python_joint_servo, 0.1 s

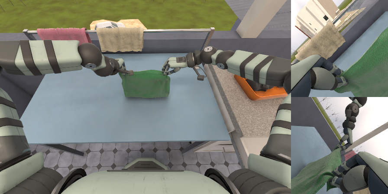R joints 112 40 45 84 -10 -45 -96, 555 -102 1023, 13 43 -89, 1 90 43, 3, tips 12 29 104, 18 43 106, 3 46 109, -10 39 103. L joints 121 32 60 112 52 23 -11, 555 107 1024, 14 -14 -98, -99 -1 -14, 0, tips 12 -36 105, 18 -44 106, 3 -43 106, -11 -39 102. Torso joints 755. Base. Head 0 57. Camera 125 -1 1474, 54 0 -84, 0 -100 0
right.servo_j([1.947, 0.705, 0.787, 1.467, -0.168, -0.778, -1.683])
right.gripper.move(0.003)
right.move_thumb(0.012, 0.029, 0.104)
right.move_index(0.018, 0.043, 0.106)
right.move_middle(0.003, 0.046, 0.109)
right.move_ring(-0.010, 0.039, 0.103)
left.servo_j([2.119, 0.557, 1.054, 1.952, 0.913, 0.394, -0.191])
left.gripper.move(0.000)
left.move_thumb(0.012, -0.036, 0.105)
left.move_index(0.018, -0.044, 0.106)
left.move_middle(0.003, -0.043, 0.106)
left.move_ring(-0.011, -0.039, 0.102)
torso.move(0.755)
base.move(0.000, 0.000, 0.000)
head.move(0.000, 1.000)

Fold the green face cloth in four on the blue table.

right.servo_j([1.947, 0.746, 0.769, 1.553, -0.147, -0.718, -1.738])
right.gripper.move(0.000)
right.move_thumb(0.018, 0.068, 0.082)
right.move_index(0.014, 0.017, 0.091)
right.move_middle(0.005, 0.027, 0.097)
right.move_ring(-0.010, 0.038, 0.102)
left.servo_j([2.097, 0.580, 1.036, 2.032, 0.903, 0.472, -0.154])
left.move_thumb(0.018, -0.075, 0.080)
left.move_index(0.015, -0.019, 0.093)
left.move_middle(0.004, -0.030, 0.098)
left.move_ring(-0.011, -0.038, 0.102)
